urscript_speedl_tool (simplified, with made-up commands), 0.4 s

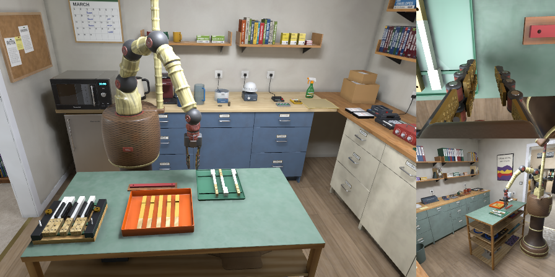R -66 750 1265, -1 100 1, -100 -1 -9, 30. Base. Camera 853, 1 42 91, 100 -2 0

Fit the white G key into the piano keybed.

speedl(in_tool([-0.078, -0.228, 0.022, -0.01, 0.00, 0.02]), a=5)
rq_move(197)
set_base([0.000, 0.000, 0.000])
